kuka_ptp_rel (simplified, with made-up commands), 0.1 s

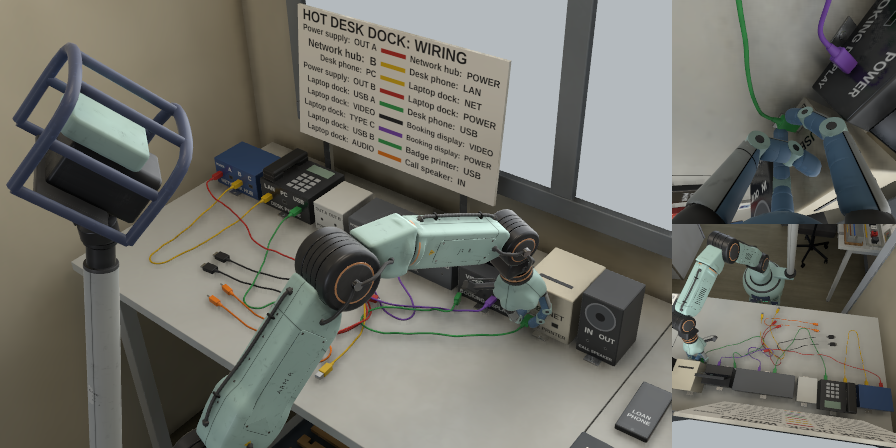R joints 18 24 74 11 53 -23, 626 -166 46, 29 -1 -96, 96 2 29, 21, tips 0 29 102, 14 2 147, -13 3 147. Torso joints 41. Base. Camera -501 -759 1179, 59 56 -58, 65 -76 -7

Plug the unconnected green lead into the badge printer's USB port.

PTP_REL {A1 0.28, A2 0.25, A3 -0.36, A4 0.63, A5 0.42, A6 -2.00}
GRIP(6.3)
